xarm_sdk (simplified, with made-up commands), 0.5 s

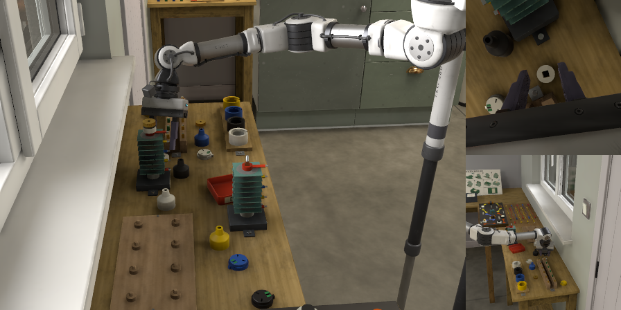R 868 -114 46, 11 42 -90, 96 -27 -1, 42. Base. Camera 795 1219 737, -7 -87 -48, -100 8 0
arm.set_servo_cartesian([868.1, -113.9, 45.7, -179.5, -26.0, 74.2])
arm.set_gripper_position(328)
base.move(0.0, 0.0, 0.0)

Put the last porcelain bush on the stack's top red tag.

arm.set_servo_cartesian([869.7, -114.4, 19.8, -179.6, -26.0, 77.6])
